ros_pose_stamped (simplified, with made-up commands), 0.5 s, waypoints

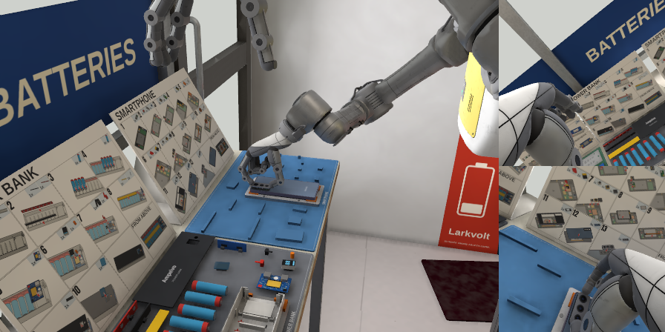R 572 -29 893, 1 17 -99, 100 -3 1, 25, tips 15 21 122, 17 77 123, 7 47 73, -11 45 64. L 483 506 1346, 0 0 -100, -100 0 0, 104, tips 9 10 133, 25 -112 135, 6 -113 135, -11 -113 131. Base. Camera 299 1016 1464, 25 -87 -43, -96 -27 -1
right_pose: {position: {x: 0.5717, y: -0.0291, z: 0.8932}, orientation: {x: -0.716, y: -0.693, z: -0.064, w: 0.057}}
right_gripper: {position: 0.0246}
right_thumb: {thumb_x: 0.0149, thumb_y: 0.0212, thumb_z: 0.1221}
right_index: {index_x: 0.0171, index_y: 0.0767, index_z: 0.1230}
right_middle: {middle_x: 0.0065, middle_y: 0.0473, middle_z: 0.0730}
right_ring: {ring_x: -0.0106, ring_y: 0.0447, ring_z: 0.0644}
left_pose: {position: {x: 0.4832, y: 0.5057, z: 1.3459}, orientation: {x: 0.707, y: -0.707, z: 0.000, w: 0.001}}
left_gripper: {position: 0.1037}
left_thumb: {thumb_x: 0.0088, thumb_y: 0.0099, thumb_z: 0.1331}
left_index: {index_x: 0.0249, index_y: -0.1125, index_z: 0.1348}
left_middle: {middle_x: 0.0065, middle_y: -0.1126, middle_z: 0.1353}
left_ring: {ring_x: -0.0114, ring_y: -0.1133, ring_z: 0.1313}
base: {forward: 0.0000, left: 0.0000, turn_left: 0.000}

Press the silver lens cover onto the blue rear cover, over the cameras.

right_pose: {position: {x: 0.5730, y: -0.0290, z: 0.8859}, orientation: {x: -0.716, y: -0.692, z: -0.067, w: 0.057}}
right_gripper: {position: 0.0215}
right_thumb: {thumb_x: 0.0144, thumb_y: 0.0227, thumb_z: 0.1221}
right_index: {index_x: 0.0172, index_y: 0.0741, index_z: 0.1222}
right_middle: {middle_x: 0.0065, middle_y: 0.0473, middle_z: 0.0729}
left_pose: {position: {x: 0.4833, y: 0.5056, z: 1.3459}, orientation: {x: 0.707, y: -0.707, z: 0.000, w: 0.002}}
base: {forward: 0.0000, left: 0.0001, turn_left: 0.000}
